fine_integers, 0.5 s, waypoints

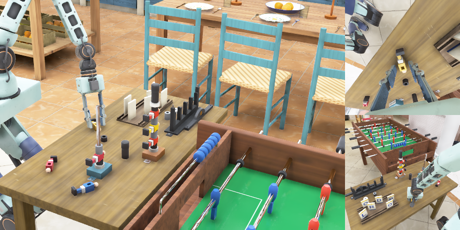R 374 128 34, 26 -22 -94, 62 79 -1, 43. Base. Camera 1251 -1414 931, -30 85 -44, 93 36 4
37435,12814,3424,9189,26593,-1800,4260,0,0,0

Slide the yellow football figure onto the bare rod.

37485,12683,2662,9180,26599,-1765,260,8,-12,0
